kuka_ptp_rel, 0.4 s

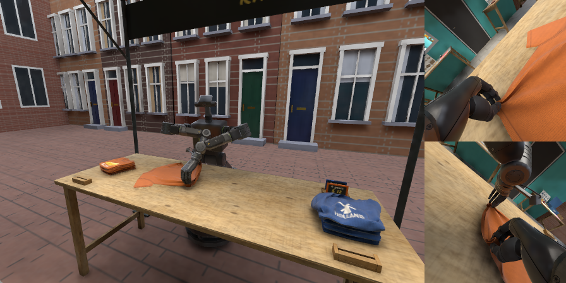R joints 110 -2 -95 111 59 -100 115, 409 103 86, 10 -1 -99, 99 -5 10, 0, tips 16 46 121, 21 59 126, 4 56 124, -12 53 121, -28 56 109. L joints 115 33 -118 91 72 -43 54, 628 133 40, 2 -1 -100, -96 27 -2, 0, tips 17 -44 122, 22 -59 125, 4 -57 125, -12 -53 121, -27 -55 109. Torso joints 185. Base. Camera 1568 746 545, -88 -41 -22, -42 91 0

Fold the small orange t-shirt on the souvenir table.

R: PTP_REL {A1 3.82, A2 -1.76, A3 1.68, A4 -1.23, A5 0.70, A6 1.77, A7 -3.06}
L: PTP_REL {A1 5.24, A2 2.62, A3 1.50, A4 1.40, A5 4.88, A6 -1.30, A7 -5.72}
SET_torso({t1 -2.0})
